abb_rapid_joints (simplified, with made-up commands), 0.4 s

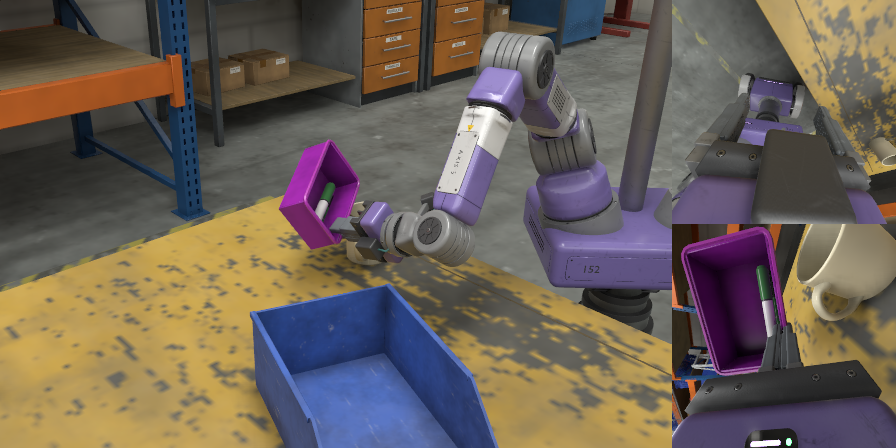R joints 14 38 -26 96 -73 85 23, 272 -588 106, -67 -69 -27, -19 51 -84, 2. L joints -37 33 -1 76 -16 84 40, 428 -42 241, 0 0 -100, 0 -100 0, 94. Torso joints 103. Camera 1383 -552 648, -90 -4 -43, -4 100 0
T_ROB_R: MoveAbsJ [13.9,37.8,-26.1,95.7,-73.1,84.8,23.2], v10, fine, tool0;
T_ROB_R: g_MoveTo 1.8;
T_ROB_L: MoveAbsJ [-37.5,32.6,-0.8,75.7,-15.6,84.2,40.0], v10, fine, tool0;
T_ROB_L: g_MoveTo 94.0;
Set_torso [102.5];

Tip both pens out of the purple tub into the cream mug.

T_ROB_R: MoveAbsJ [14.5,38.8,-26.4,94.2,-74.0,85.4,28.5], v20, fine, tool0;
T_ROB_R: g_MoveTo 0.0;
T_ROB_L: MoveAbsJ [-37.5,32.6,-0.8,75.6,-15.6,84.3,40.0], v10, fine, tool0;
